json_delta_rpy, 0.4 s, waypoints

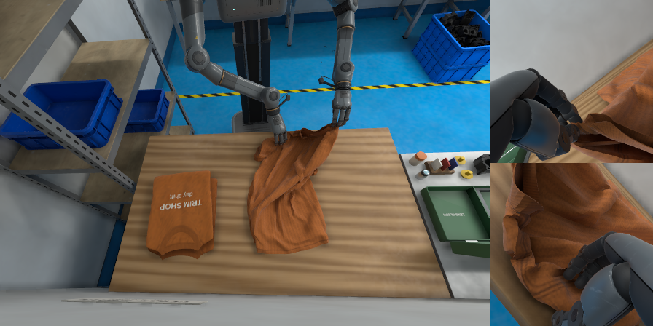R 469 83 19, 0 0 -100, 98 21 0, 40, tips 17 18 124, 26 75 125, 6 75 124, -15 76 121. L 529 305 167, 49 -12 -86, -85 16 -51, 0, tips 17 -48 120, 25 -60 125, 6 -59 125, -13 -52 121. Base. Camera 1117 -70 957, -48 -3 -87, 8 99 -8

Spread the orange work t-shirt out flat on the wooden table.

{"right": {"position": {"x": -0.2, "y": -0.2, "z": -5.4}, "rotation": {"roll": -0.5, "pitch": -0.1, "yaw": -0.1}, "thumb": {"thumb_x": 0.0, "thumb_y": -0.3, "thumb_z": 0.0}, "index": {"index_x": 0.0, "index_y": -0.4, "index_z": 0.7}, "middle": {"middle_x": 0.0, "middle_y": -0.1, "middle_z": 0.0}, "ring": {"ring_x": -0.3, "ring_y": 1.3, "ring_z": -0.1}}, "left": {"position": {"x": -0.4, "y": -0.1, "z": 0.4}, "rotation": {"roll": -0.3, "pitch": 0.1, "yaw": -0.7}, "thumb": {"thumb_x": 5.5, "thumb_y": -26.7, "thumb_z": -16.5}, "index": {"index_x": -1.9, "index_y": 25.1, "index_z": -11.9}, "middle": {"middle_x": 0.0, "middle_y": 13.8, "middle_z": -6.3}, "ring": {"ring_x": -0.1, "ring_y": 0.1, "ring_z": 0.0}}, "base": {"forward": 0.3, "left": 0.0, "turn_left": 0.0}}
